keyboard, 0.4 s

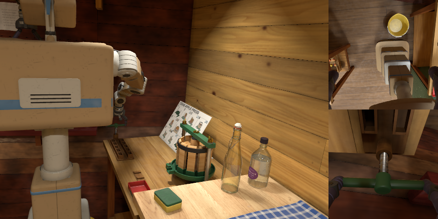R -286 558 1652, -16 89 43, -93 0 -36, 110, tips 0 -64 147, 0 63 147. L -659 84 1306, 0 100 0, 94 0 33, 126, tips 0 75 146, 0 -74 147. Base. Camera 1476, 2 25 97, 100 -6 0

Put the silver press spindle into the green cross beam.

R> d2 r55 s4 x15
